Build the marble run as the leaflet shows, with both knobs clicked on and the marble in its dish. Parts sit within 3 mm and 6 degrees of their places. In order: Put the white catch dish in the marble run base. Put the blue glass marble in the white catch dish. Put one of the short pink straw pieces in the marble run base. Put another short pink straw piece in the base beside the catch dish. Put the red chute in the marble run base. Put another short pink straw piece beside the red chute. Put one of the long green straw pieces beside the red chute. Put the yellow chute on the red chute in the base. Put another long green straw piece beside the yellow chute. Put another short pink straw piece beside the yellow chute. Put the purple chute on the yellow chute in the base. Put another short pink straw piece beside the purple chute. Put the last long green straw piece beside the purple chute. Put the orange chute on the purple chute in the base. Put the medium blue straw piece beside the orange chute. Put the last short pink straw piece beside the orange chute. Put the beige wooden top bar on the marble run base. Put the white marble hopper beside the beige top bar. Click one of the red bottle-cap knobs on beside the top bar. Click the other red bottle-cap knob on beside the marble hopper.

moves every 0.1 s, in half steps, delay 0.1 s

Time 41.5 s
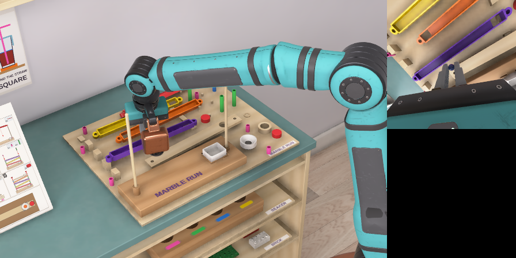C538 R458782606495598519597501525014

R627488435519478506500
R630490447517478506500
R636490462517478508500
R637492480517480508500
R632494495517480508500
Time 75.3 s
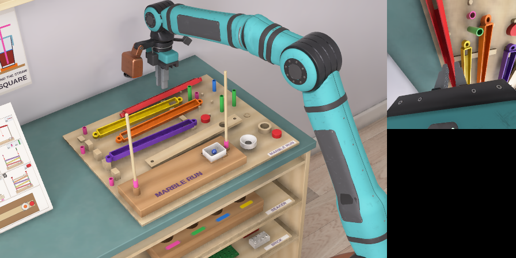C538 R464785673494599489561495421015

R503536496
R501532496
R502530498
R502520498
hold
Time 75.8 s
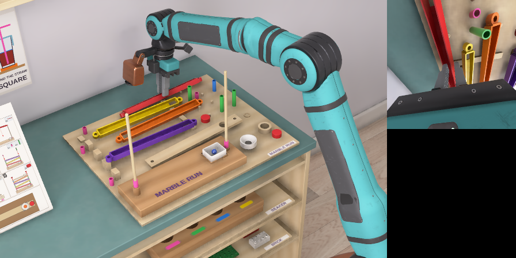C538 R464792673493599489561495421015

hold
hold
R502498500502500500485
hold
hold
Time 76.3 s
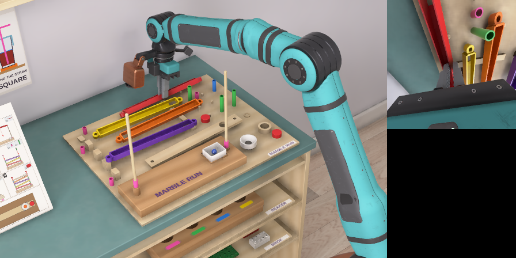C538 R464793673493599489561496421002

R502496498500500500500
hold
hold
hold
R502476500
R506456499
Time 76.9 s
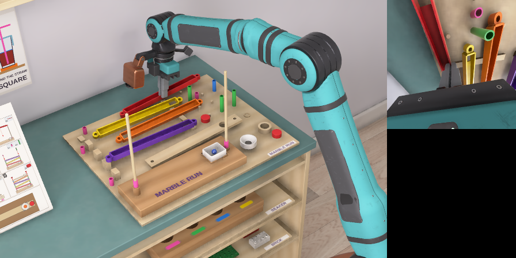C538 R464793672493599489561496421002

R521440493502500498500
R544436484503500496500
R573434472505500493500
R594430461507502491500
R605426452509502491500
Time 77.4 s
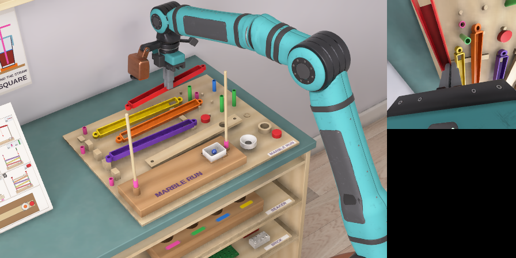C538 R471783670495600491561496421002

R605422442509502491500
R594420429507500491500
R578416415507502493500
R554416402
R534416393
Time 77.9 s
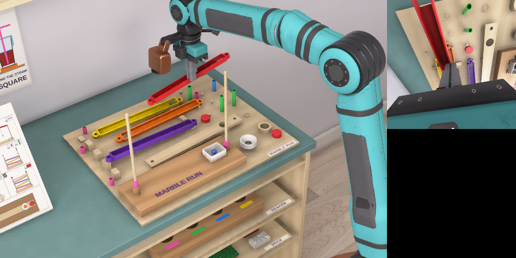C538 R490766655501600497560497420002

R519416385
R509418382500502500500
R504418378
R502418379500502500500
R502420379
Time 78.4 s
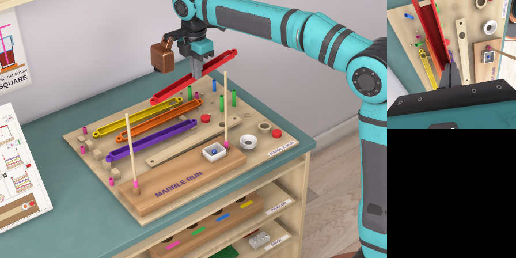C538 R492750633501600498559498419002

R502420379500502502500
R502420379500502502500
R502420379
R502420379500502502500
R500420379
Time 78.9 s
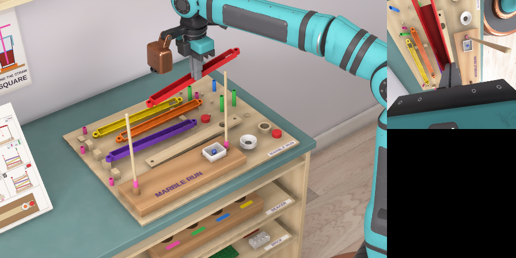C538 R492737611501600499558499419002

R496420379498502502500
R486422381497502506500
R464434392492502513500
R444448409486502520500
R435464434485502522500
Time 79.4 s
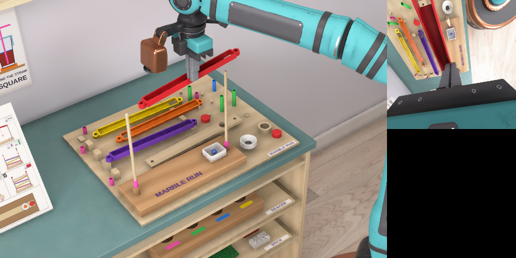C538 R487722587495600497557500418002

R440480457487500522500
R461488479490500515500
R479494491
hold
hold
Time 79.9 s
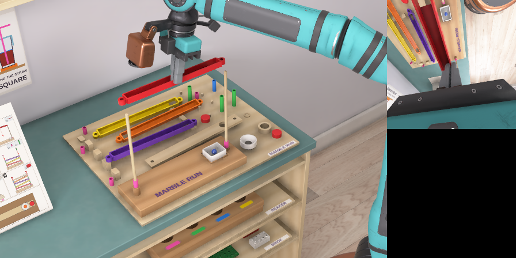C538 R479719582486599490557500418002

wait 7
R504498499
hold
hold
R509498491498500502500
R516500484499500504500
R519500477497500504500
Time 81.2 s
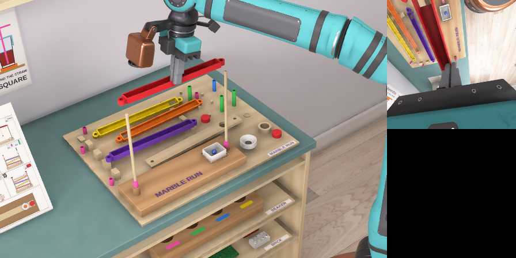C538 R479719581485598490557500418002

R519500475497500506500
R514504482
R509512489
R505518495
R504520497
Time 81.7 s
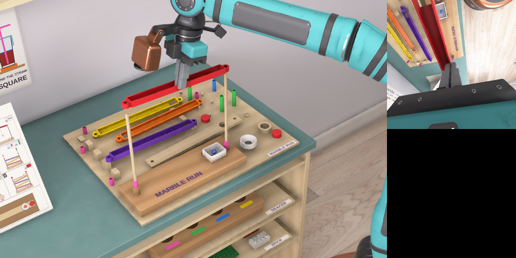C538 R482721578483598488557500418002

R504520499
R504520499
R502520500
R502522500
R502530500
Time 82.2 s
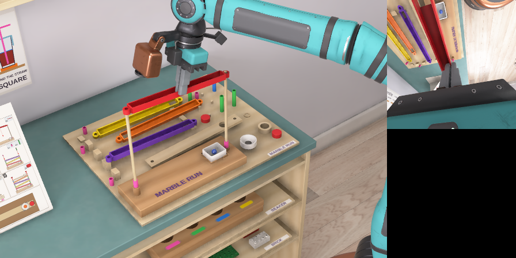C538 R482726578483598488557500418002

R504542499
R504564499
R502588500
R502606500
R502616500
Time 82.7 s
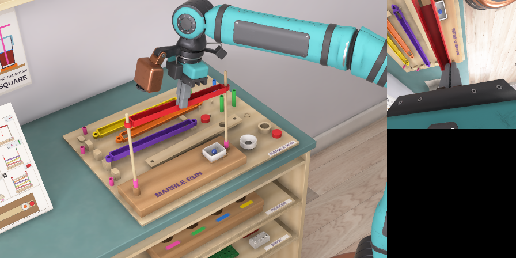C538 R482737578482598488557500418002

R502618500
R502618500
R502618500
R504618499
R504612499
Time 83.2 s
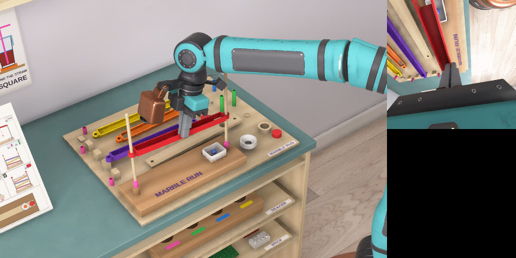C538 R481763578483598488557500418002

R504600499
R504578499
R502552500
R502528500
R502512500
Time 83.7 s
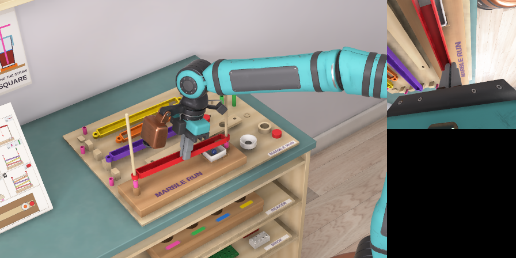C538 R482778578483598488557500418002

hold
hold
R502498500500500500500
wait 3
R502500500500500500511
hold
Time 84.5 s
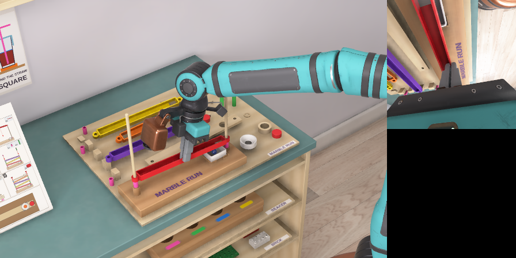C538 R482779578483598489557500418005

hold
hold
R502486500
R502466502
R496456515502498498500
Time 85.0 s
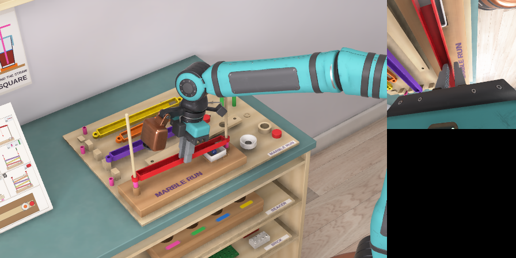C538 R482778578483598489557500418013

R488460534503494496500
R474474562507488491500
R459488590512482486500
R443496606516478482515
R427504606517476480500
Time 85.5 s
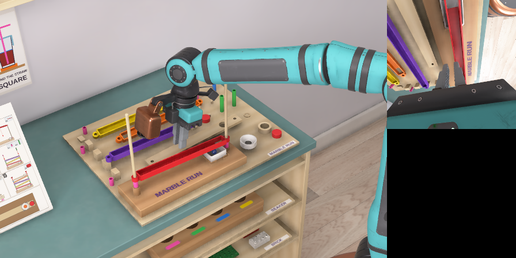C538 R476773590490599493563500423021

R410510597517476480500
R398516584518476482500
R389520575520476483500
R384522568520476483500
R379524564522476483500
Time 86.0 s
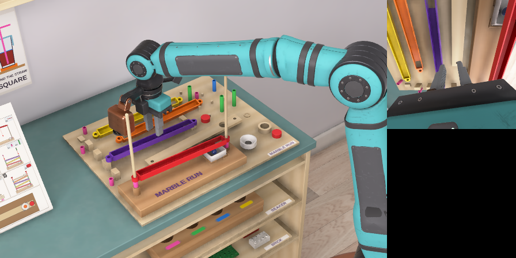C538 R456776607503600504575500434028

R379524564522476485500
R379522564522476485500
R379522564522476487500
R379522564522476487500
R379522564523476489500
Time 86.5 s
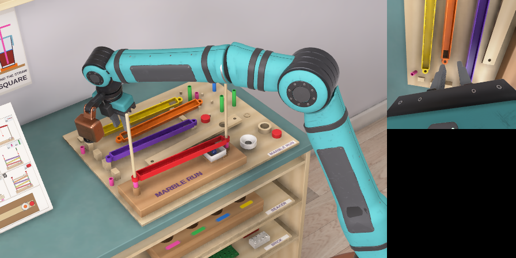C538 R432781620512597519585500447028

R379520564523476489500
R381518564523476489500
R397514558521480491500
R416510549517484494500
R444502536512488496500
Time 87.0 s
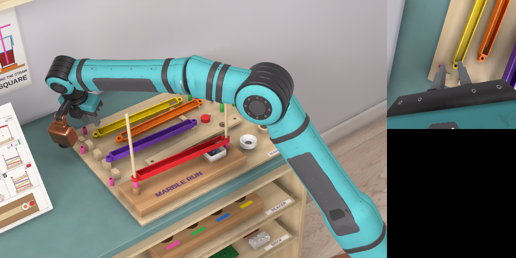C538 R410785632515593534592500460028

R470498520508492499500
hold
hold
hold
hold
hold
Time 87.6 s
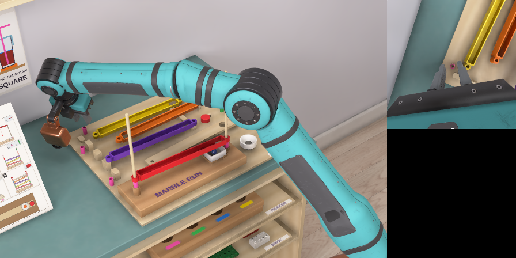C538 R406785635515591538593500463028

hold
R502512500
R500526500
R500536500
R502536500
R502532500
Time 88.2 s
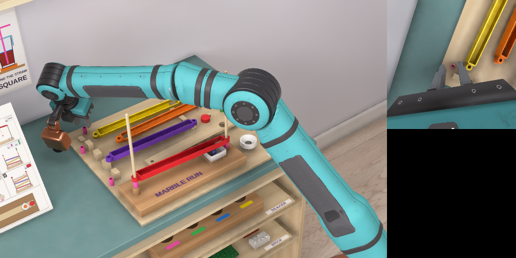C538 R406790635515591538593500463028

R502528500
R502518500
hold
hold
hold
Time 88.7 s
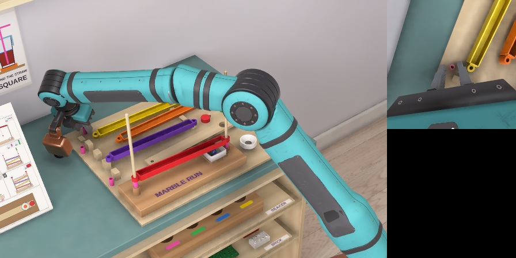C538 R406794635515591538593500463028

R502498500500500500481
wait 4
R504496499500500500496
hold
hold
hold
R502474498
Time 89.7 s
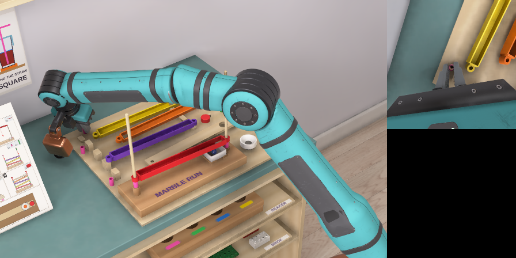C538 R406795635515591538593500463012

R505450493
R515428476
R527416456
R540408434
R548402419
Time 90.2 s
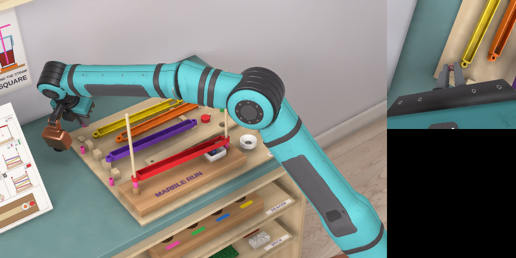C538 R409783629515591538593500463012

R553398410500498500500
R556396406
R556398404
R558398404
R558398402
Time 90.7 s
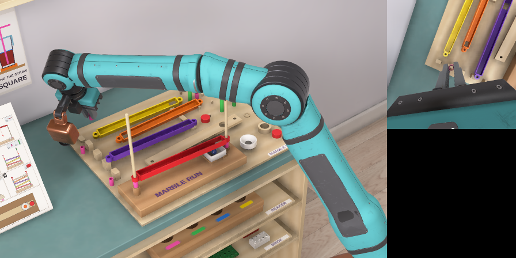C538 R418765613514591539593500464012

R560400401
R560400401498498500500
R558402402
R557400400
R559402399
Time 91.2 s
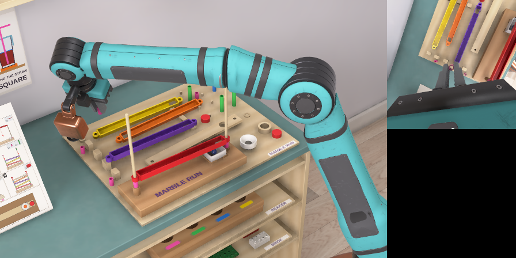C538 R428746594514591538594500465012

R559402399
R560402401500500500500
R558402402
R558404402
R556414404500498498500
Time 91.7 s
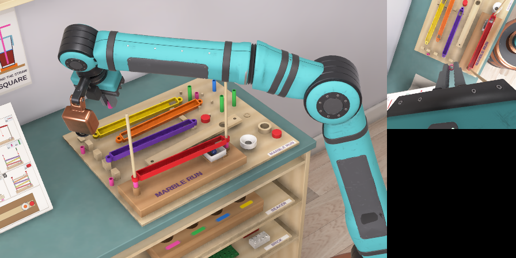C538 R439727574514591539594501466012

R555430410
R546460423
R539486440
R525502460
hold
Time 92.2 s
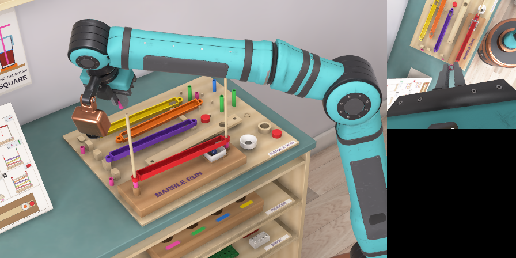C538 R448718558514591539594500467012

hold
hold
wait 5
R505504505
R508510511
R508514515
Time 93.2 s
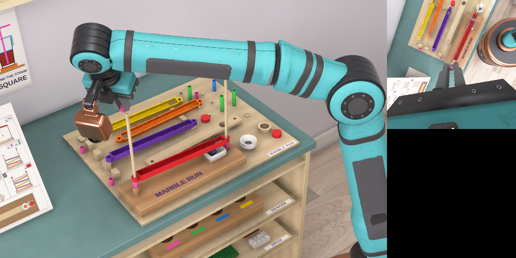C538 R449719557514591539594500466012

R510516515498500502500
R508518511
R507518507
R504522503500500500500
R504528499
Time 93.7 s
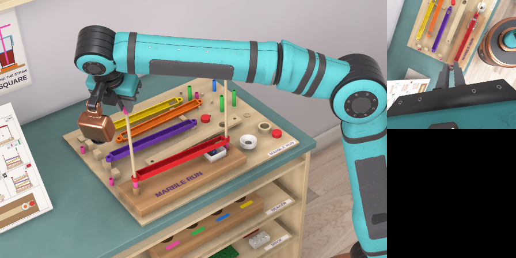C538 R450723560513592538594500467012

R502546500
R502568500
R502592500
R502608500
R502618500
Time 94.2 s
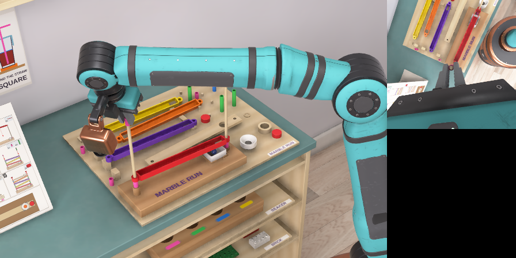C538 R450733560514591538594500466012

R502622500
R502622500
R502622498
R502616500
R502606500
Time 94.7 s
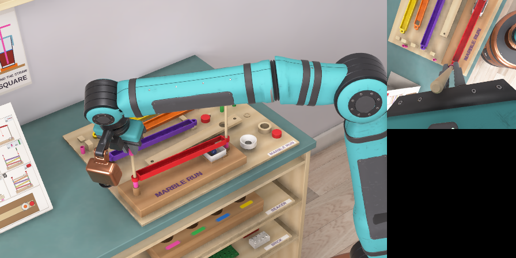C538 R449757560514591538594499466012

R502582500500500502504
R502558500
R502532500
hold
hold
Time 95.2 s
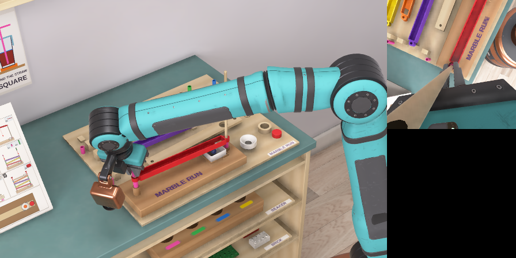C538 R449773560514591538594500466011

hold
hold
R502500502500500500515
hold
hold
R504496499
